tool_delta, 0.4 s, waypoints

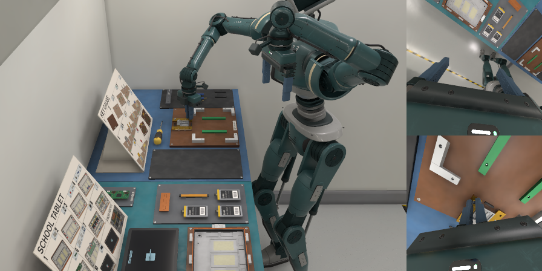R -67 1074 1884, 0 100 0, 71 0 -70, 8. L 202 588 1192, 0 100 0, -34 0 94, 110. Base. Camera 1109, 0 53 85, 100 0 0

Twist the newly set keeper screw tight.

R500500501500500523492 L500500500 B500500500
